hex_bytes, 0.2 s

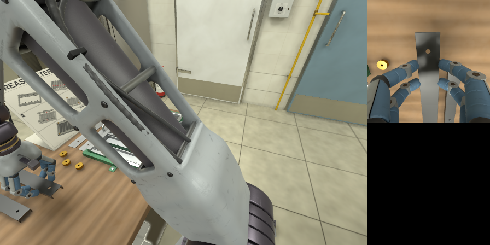R -434 450 281, -1 100 -1, -35 -1 -94, 30, tips 18 -23 146, 18 23 146, -18 23 146, -18 -23 146. Base. Camera 535, 0 62 79, 100 0 0

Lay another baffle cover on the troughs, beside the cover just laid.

9575BD7FA800800800E0C800800800800800800800800800800800800800800800
